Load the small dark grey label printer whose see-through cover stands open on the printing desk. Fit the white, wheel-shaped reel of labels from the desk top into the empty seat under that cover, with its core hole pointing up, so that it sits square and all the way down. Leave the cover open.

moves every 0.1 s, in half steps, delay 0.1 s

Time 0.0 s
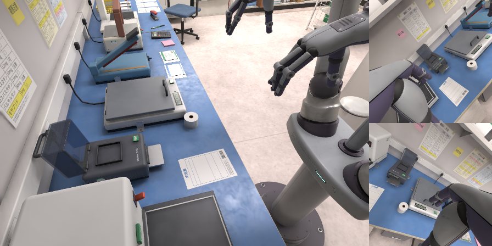C546 R550562415500600500400500500106t516488636i528615637m505616638r482616634 L563563341499600500600501500105t517512636i528385637m505384638r482384634

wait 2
Rr501490502
Rr504459498
Rr506431479
Rr505430459
Rr503457463
Rr501481473
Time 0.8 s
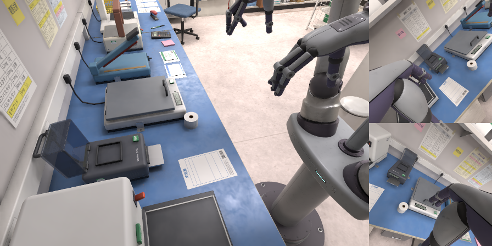C546 R550562415500600500400500500106t516488636i528615637m506616638r489541609 L563563341499600500600501500105t517512636i528385637m506384638r482384634

Rr500494487
Rr500497492
R496508501494500501500t500506501i499494501m500494500
R489518502485498501500t500511501i499489501m500488500
R483532502477496503500t500512501i499488500m500488500
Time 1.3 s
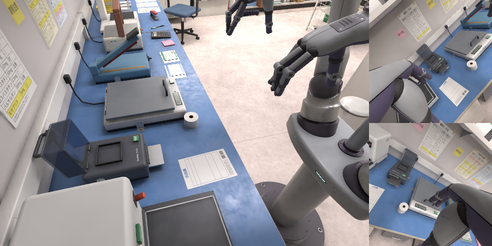C546 R549563415499600497400499500105t517491636i528612638m506613638r489531588 L563563341499600500600501500105t517512636i528385637m505384638r482384634

R475546501468496505500t500508500i499493500m500495500
R473552500464498506500t500512501i500496500m500495500r500499498
R471554500463500508500t500502500i500499500m500497500r500499500
R471554500463504510500t500508500i500496500m500495500r500500499
R473556500463506510500t501520499i499489500m500489499r500499496
